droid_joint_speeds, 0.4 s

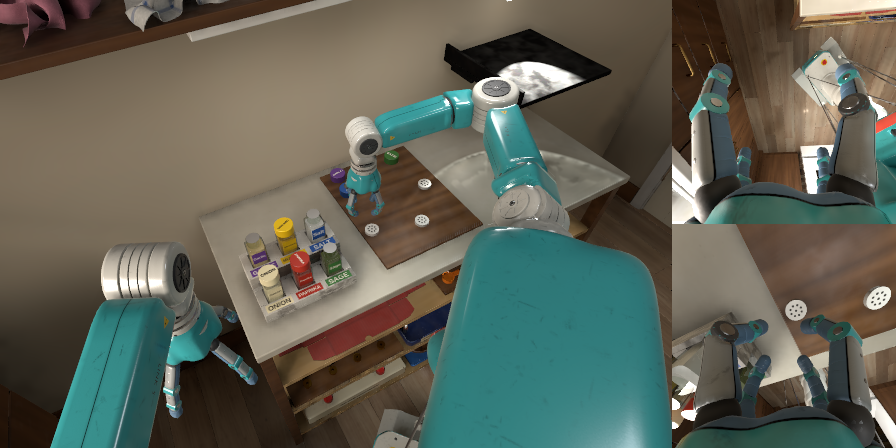R joints 49 88 -49 113 -89 84 59, 396 -427 879, 0 -1 -100, -93 36 0, 51, tips 0 -32 123, 32 0 123, 0 32 123, -32 0 123. L joints 111 50 -77 93 -65 96 -22, 444 126 1088, 0 0 -100, 0 -100 0, 126, tips 0 73 123, 73 0 123, 0 -73 123, -73 0 123. Torso joints 383. Base. Camera 153 285 1659, 28 -60 -75, -93 -36 -5

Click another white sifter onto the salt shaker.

[-0.27, -0.01, -0.11, -0.01, -0.20, -0.31, -0.67, 0.60, 0.000, 0.000, 0.000, 0.000, 0.000, 0.000, 0.000, 0.000, 0.000, 0.000, 0.000, 0.000, 0.00, 0.00, 0.00, 0.00, 0.00, 0.00, 0.00, 0.00, 0.000, 0.000, 0.000, 0.000, 0.000, 0.000, 0.000, 0.000, 0.000, 0.000, 0.000, 0.000, 0.000, 0.000, 0.000, 0.000]
